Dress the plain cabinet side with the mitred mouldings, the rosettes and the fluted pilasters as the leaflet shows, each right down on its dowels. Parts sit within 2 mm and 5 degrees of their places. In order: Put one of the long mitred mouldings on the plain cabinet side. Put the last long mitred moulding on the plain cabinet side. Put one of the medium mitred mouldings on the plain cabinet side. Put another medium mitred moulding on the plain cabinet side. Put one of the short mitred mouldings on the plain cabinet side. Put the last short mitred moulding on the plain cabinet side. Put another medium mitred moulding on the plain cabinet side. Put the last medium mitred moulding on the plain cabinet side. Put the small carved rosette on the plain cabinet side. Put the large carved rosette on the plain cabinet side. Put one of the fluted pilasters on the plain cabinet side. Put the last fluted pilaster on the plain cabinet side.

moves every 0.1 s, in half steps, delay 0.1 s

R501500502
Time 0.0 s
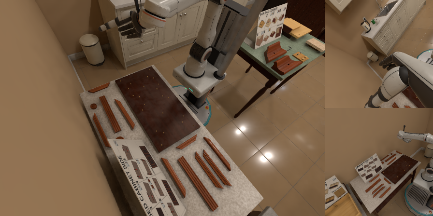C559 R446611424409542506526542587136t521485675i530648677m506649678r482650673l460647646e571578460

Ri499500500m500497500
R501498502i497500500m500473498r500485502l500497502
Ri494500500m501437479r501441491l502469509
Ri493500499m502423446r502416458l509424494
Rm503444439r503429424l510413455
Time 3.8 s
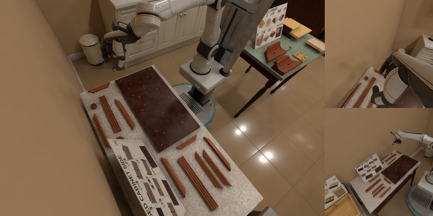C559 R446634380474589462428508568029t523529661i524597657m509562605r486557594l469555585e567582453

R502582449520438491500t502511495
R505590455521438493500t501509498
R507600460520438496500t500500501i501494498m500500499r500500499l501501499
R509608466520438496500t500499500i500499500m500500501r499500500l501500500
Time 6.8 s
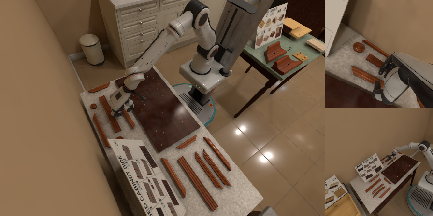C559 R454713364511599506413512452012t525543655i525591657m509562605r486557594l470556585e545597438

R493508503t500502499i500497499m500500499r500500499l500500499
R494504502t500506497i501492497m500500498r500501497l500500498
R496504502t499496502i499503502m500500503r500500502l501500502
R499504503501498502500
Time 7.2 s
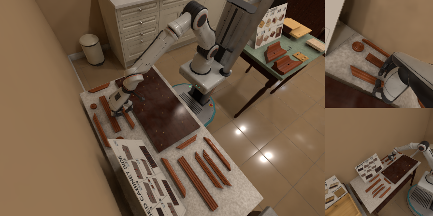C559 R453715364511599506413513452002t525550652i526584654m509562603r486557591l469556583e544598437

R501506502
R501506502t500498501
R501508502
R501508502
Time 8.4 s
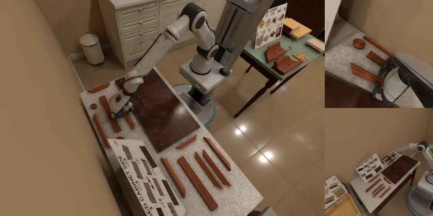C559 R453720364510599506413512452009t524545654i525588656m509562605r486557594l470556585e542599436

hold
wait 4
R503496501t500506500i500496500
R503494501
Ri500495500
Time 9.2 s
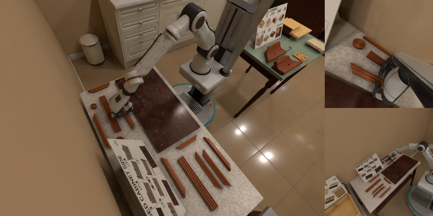C559 R453720364510599506413512452008t524546654i525588656m509562605r486557594l470556585e542599436

Rt500503500i500495500
hold
Rt500502500i500495500
Rt500503500i500495500
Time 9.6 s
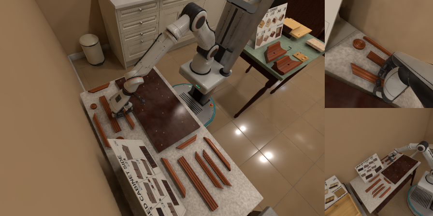C559 R453720364510599506413512452000t524551654i526582657m509562605r486557594l470556585e542599436

Rt500503500i500495500
Rt500501499i500498499
R501500502t501504497i501495496m500500497r500500497l500500497
Rt502508495i502492494m500499495r500500496l501500496
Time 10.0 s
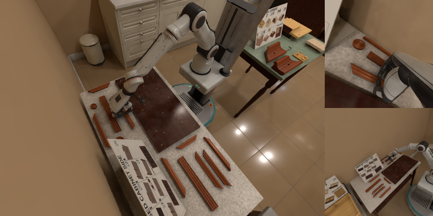C559 R453719364510599506413512452000t524552655i526580658m509562605r486557594l470556585e542599436

Rr500500496
R501496502t501509496i502491495m500500495r500500496l501501496
R501492502m500500495r500500496
R501484502r500501496l501501497
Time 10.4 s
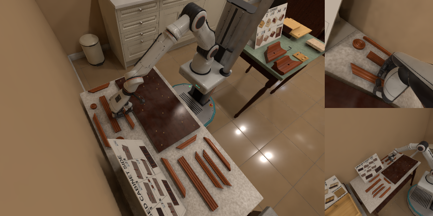C559 R453720364510599506413512452000t525551654i526580657m509561599r486557588l470556580e542599436

R503470501m500500496r500501496l500501497
R504458498m500500496r500501496l500501497
R517444495500502500500
R538438488m500501496r500501496l500501497
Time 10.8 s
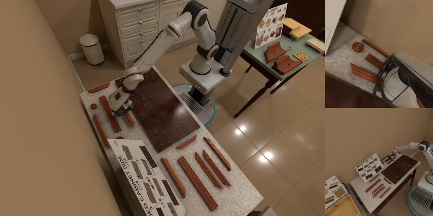C559 R453713364510599506413512452000t524551654i526580657m509561593r486558584l470558576e544597437

R571446478500502500500
R598464469
R612480463499502498500m500502498r499502498l500501499
R611492464501504497500
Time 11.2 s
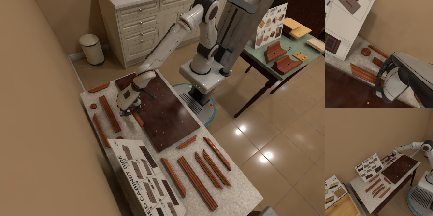C559 R470703358510599505412511453000t524551654i526580657m509562590r486559581l469559573e555590440

R601502468
R582510474501502497500
R556522485
R530528494
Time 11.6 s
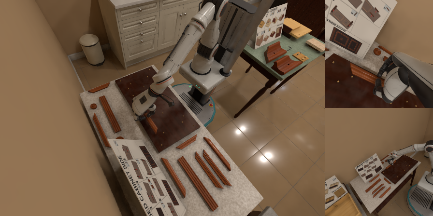C559 R490704352510599505411512456000t524551655i526580657m509564589r486560580l469560573e564587441

R513526499
R504518500
R501512502500500500500
R499506503
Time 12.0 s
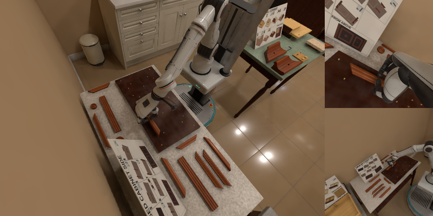C559 R492710351511599506411512455000t524551655i526580657m509564589r486560580l469560573e564588439

hold
R501498502
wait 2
R502500504
R504504505
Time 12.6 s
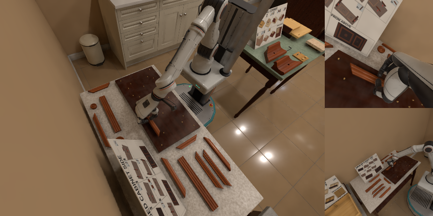C559 R492710351511599506411512456000t524551655i526580657m509564589r486560580l469560573e563588438

R504506505
R503504503
hold
hold
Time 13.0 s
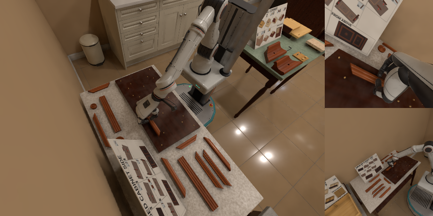C559 R493712351511599506411512455000t524551655i526580657m509564589r486560580l469560573e563588438

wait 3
R499500503
R499504503500502500500
R499506503
R500504500
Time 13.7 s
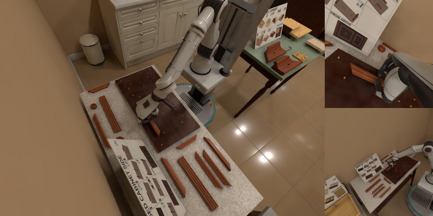C559 R492713351511599506411512456000t524551655i526580657m509564589r486560580l469560573e563588437

R500504500
R500504500
R499504503
R500502504
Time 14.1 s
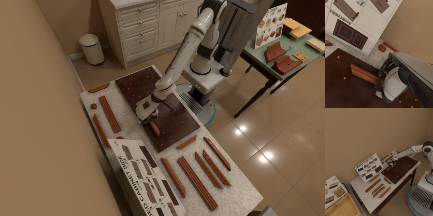C559 R492714351511599506411512456000t524551655i526580657m509564589r486560580l469560573e563589437

R502502504
R501504502
hold
hold
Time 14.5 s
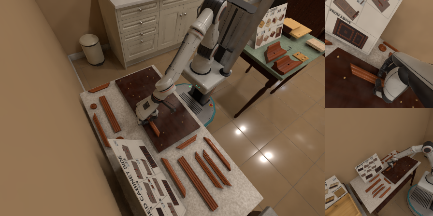C559 R492715351511599506411512456000t524551654i526580657m509564589r486560580l469560573e562589436

R502500504t501507497i501493497
Rt500502499i500498499
Rt500499500i500501500
Rt500498500
Rt500497500i500502500
Rt500496500i500503500
Rt500493501i499507500m500499503r500499502l500499502
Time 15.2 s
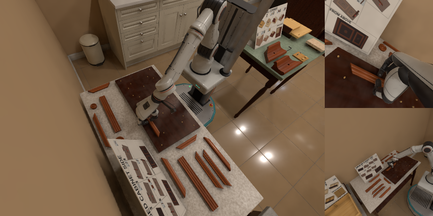C559 R492715351511599506411512456002t524550654i526581657m509564589r486560580l469560573e562589436

Rt500491501i499509500m500499508r501496504l500500504
Rt500494501m500499508r500498509l500498505
Rt500498500i499504500m500500509r500499506l501497508
Rm500500508r500500504
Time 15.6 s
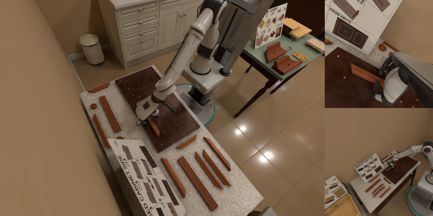C559 R492715351511599506411512456014t524541655i525591657m509563597r486557586l468558577e562589436

Rm500499507r500500503l501499503
Rr500500503l501500502
Rr500500503l501500502
R501496502m500500501r500500503
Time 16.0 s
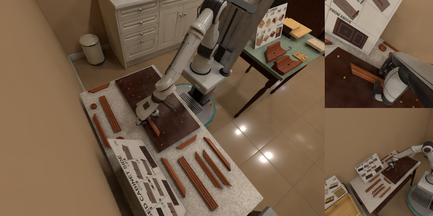C559 R492715351511599506411512456014t524542655i525592657m509562604r486557590l469556582e562589436

R501492502r500500503l500499502
R501488502
R501484502
R501480502
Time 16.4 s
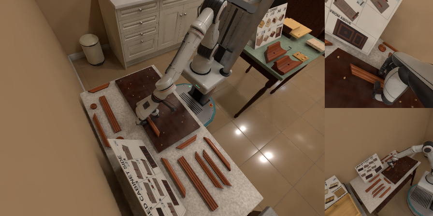C559 R492714351511599506411512456014t524542655i525592657m509562605r486557593l469555585e563589437

R501480502
R501482502
hold
hold
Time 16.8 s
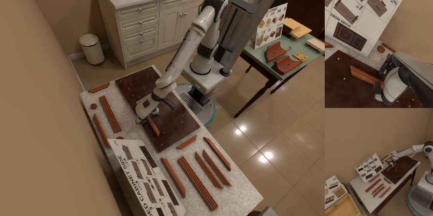C559 R492710351511599506411512456014t524542655i525592657m509562605r486557594l469555585e564588438

hold
hold
R499482503496500502500t500497500i500503500
R493468499493500505500t499492500i499508500
R476462484489500509500t497487506i497513506
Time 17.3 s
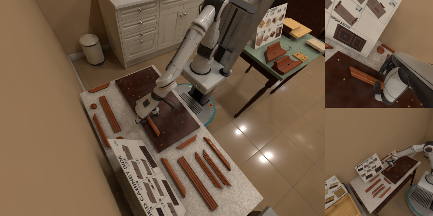C559 R492708351510599504411511456016t524541655i525593657m509562605r486557594l469555585e564587439

R458468468485500511500t495486515i497516517
R433474450487500510500t498486519i498512519
R417482438489500509500t502492515
R407492429495500504500t502497507i500502505
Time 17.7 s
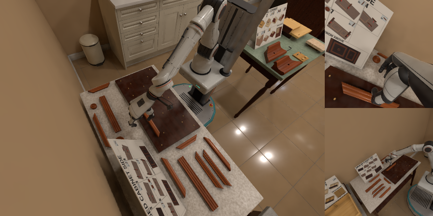C559 R480702341503600495410501455043t520523672i521612675m509562605r486557594l469555585e562588438

R409496430500500500500
R419500437505500496500t499500500
R430504447508500492500t499498500
R445508458509500492500
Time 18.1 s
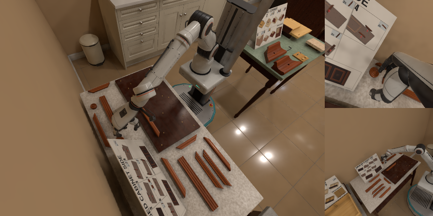C559 R462702327506600498411505455045t522522676i521613678m509562605r486557594l469555585e549601425

R458510468509500492500
R474512479508500492500
R484514487504500494500
R491518495503500497500
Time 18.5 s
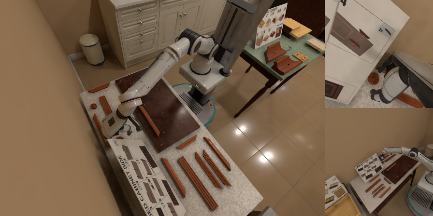C559 R455705320513599506411515456046t521520676i521613678m509562605r486557594l469555585e540618415

R498520501
R501518502
R501512502
R501504502
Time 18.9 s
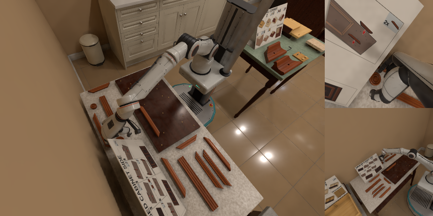C559 R454709320515599507412516456046t521520676i521613678m509562605r486557594l469555585e538622413

hold
hold
hold
R501500502
R499504503
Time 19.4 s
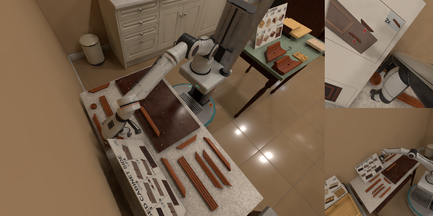C559 R454709320514599507411516456046t521520676i521613678m509562605r486557594l469555585e538622413

R497510503501498502500
R499512503
R501512502
R501510502
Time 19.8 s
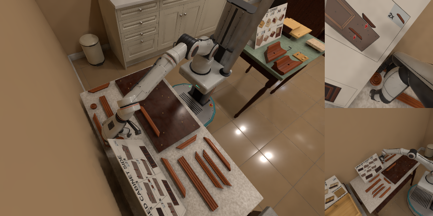C559 R454712320514599507412515456046t521520676i521613678m509562605r486557594l469555585e537623413

R501508502
R502502504
R505500507
R509498507
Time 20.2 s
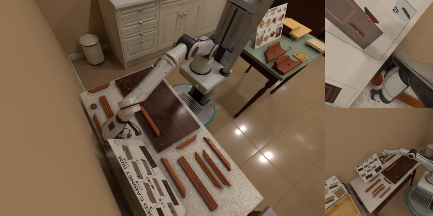C559 R454713320513599507412515455046t521520676i521613678m509562605r486557594l469555585e537623412

R511496506
R511496506
R510498509
R509500507
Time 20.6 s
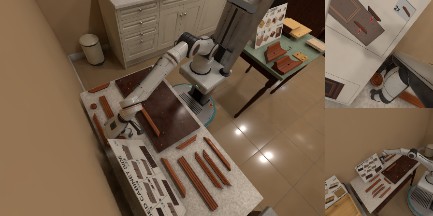C559 R456713321513599507412515455046t521520676i521613678m509562605r486557594l469555585e539621413

R506496504
R503492503
R501486502
R499480503
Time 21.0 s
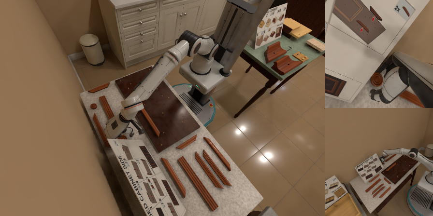C559 R457713322513599507412515456046t521520676i521613678m509562605r486557594l469555585e539619414

R499478503
R502484504
R501492502
hold
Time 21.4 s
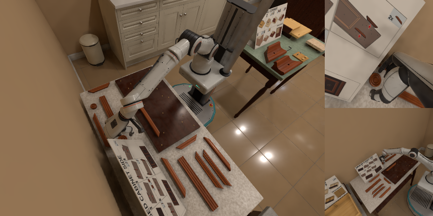C559 R457710322513599507412515456046t521520676i521613678m509562605r486557594l469555585e540618414

hold
R500484504t500497500i500503500
R495472509t500491500i500508500
R477466523500498500500t500486500i500514500
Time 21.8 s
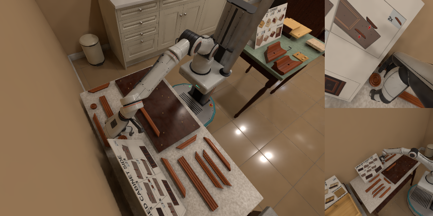C559 R457709322514599507412515456047t521520676i521613678m509562605r486557594l469555585e540618415

R458472540499494498500t500483500i500517500
R440482558499492498500t500484500i500516500
R428490570499490498500t500489500
R431496567498490501500
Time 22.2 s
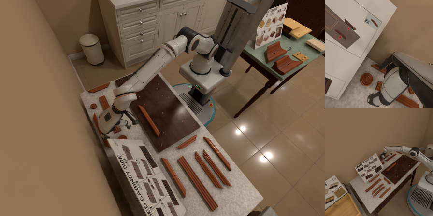C559 R448703329514599508414516452075t521501677i521633678m509562605r486557594l469555585e536617418

R442498557498492501500
R459502541
R471508530500498500500
R487516514
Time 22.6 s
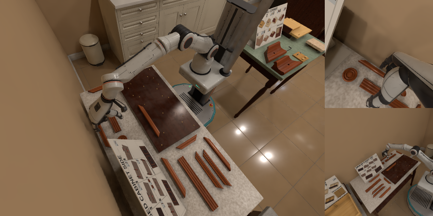C559 R435703341513599508417516447083t521496676i521637678m509562605r486557594l469555585e530619424

R496520506
R503516501
R503508501
hold
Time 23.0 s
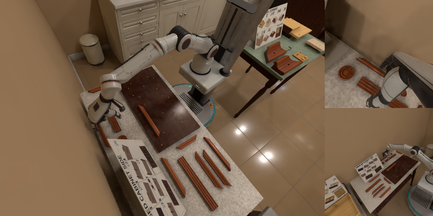C559 R434707343514599508417516447083t521496677i521637678m509562605r486557594l469555585e529620424

hold
R501506502
R502516504500498500500
R503520503
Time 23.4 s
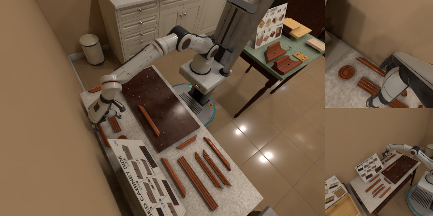C559 R433708343513599508417516447083t521496677i521637678m509562605r486557594l469555585e529620424

R502516504
R501510502
R501506502
R506502504
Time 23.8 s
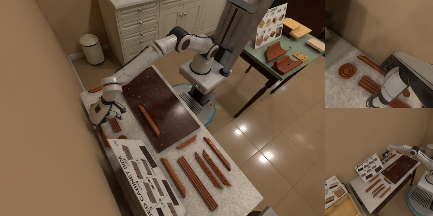C559 R434712343513599508417516446083t521496677i521637678m509562605r486557594l469555585e528621424

R509502507
R513502510500500500500
R518502512
R522500515i501498500
